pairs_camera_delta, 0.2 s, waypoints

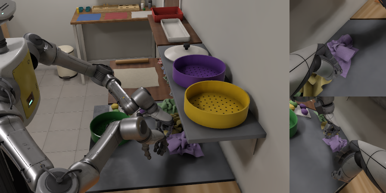R 34 233 1154, 2 84 53, 71 -39 59, 30, tips 15 28 134, 25 74 135, 6 74 135, -11 74 131. L 95 191 1358, 3 84 54, -98 -7 16, 0, tips 18 -47 132, 18 -58 134, 7 -48 70, -11 -45 62. Base. Camera 919, -3 -84 -54

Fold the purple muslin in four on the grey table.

R: position x=+0 y=+0 z=+0 grip=-1 thumb thumb_x=+0 thumb_y=+0 thumb_z=+0 index index_x=+0 index_y=-1 index_z=+1 middle middle_x=+0 middle_y=-1 middle_z=+0 | L: position x=-2 y=-7 z=-4 rotation rx=+0.0 ry=+0.0 rz=+0.1 thumb thumb_x=-1 thumb_y=+2 thumb_z=+2 index index_x=+0 index_y=+0 index_z=+2 middle middle_x=-1 middle_y=+1 middle_z=+10 ring ring_x=+0 ring_y=+2 ring_z=+9 | base forward=+0 left=+0 turn_left=+0.0
